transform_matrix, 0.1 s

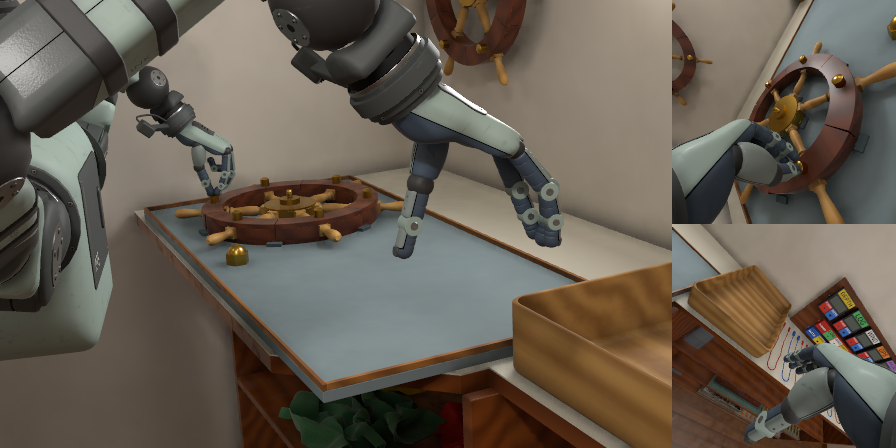R 439 -414 240, 0 1 -100, 100 7 0, 81, tips 13 -10 103, 18 89 104, 3 90 105, -11 90 102. L 258 544 72, 0 2 -100, -100 9 1, 0, tips 11 -31 105, 19 -43 105, 5 -42 104, -9 -34 55. Base. Camera 267 -1052 438, 11 96 -27, 99 -14 -7
right matrix: -0.066 0.998 0.003 0.439 0.998 0.066 0.010 -0.414 0.010 0.003 -1.000 0.240; gripper: 0.081; thumb: 0.013 -0.010 0.103; index: 0.018 0.089 0.104; middle: 0.003 0.090 0.105; ring: -0.011 0.090 0.102
left matrix: -0.093 -0.996 -0.004 0.258 -0.996 0.093 0.018 0.544 -0.018 0.005 -1.000 0.072; gripper: 0.000; thumb: 0.011 -0.031 0.105; index: 0.019 -0.043 0.105; middle: 0.005 -0.042 0.104; ring: -0.009 -0.034 0.055
base: 0.000 0.000 0.000

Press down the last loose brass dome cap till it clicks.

right matrix: -0.066 0.998 0.001 0.440 0.998 0.066 0.006 -0.411 0.006 0.001 -1.000 0.241
left matrix: -0.089 -0.996 -0.006 0.258 -0.996 0.089 0.001 0.544 -0.001 0.006 -1.000 0.056; thumb: 0.014 -0.041 0.102; index: 0.019 -0.044 0.104; middle: 0.005 -0.039 0.104; ring: -0.009 -0.034 0.053
